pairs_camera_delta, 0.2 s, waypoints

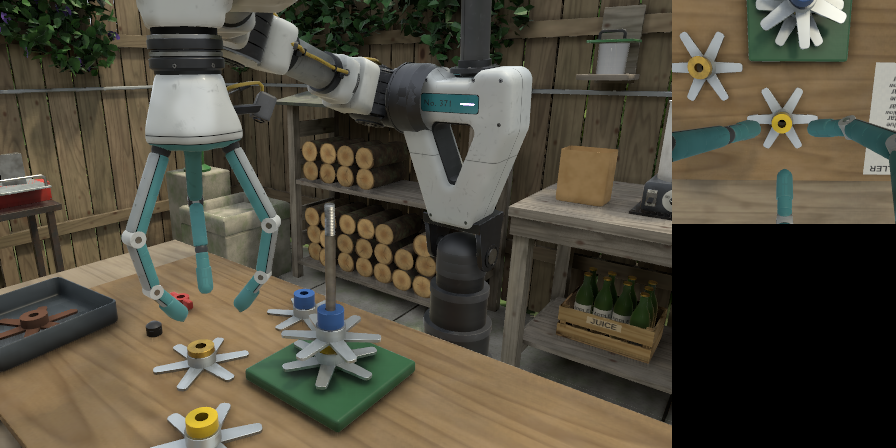R -121 68 479, 1 95 30, 33 28 -90, 49, tips 0 -31 199, 27 16 200, -27 16 200. Base. Camera 376, -1 -96 -29

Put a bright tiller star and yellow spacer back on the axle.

position x=-14 y=+95 z=+14 rotation rx=-0.9 ry=+0.5 rz=+0.4 grip=+1 thumb thumb_x=+0 thumb_y=+0 thumb_z=+0 index index_x=+0 index_y=+0 index_z=+0 middle middle_x=+0 middle_y=+0 middle_z=+0 | base forward=+0 left=+0 turn_left=+0.0
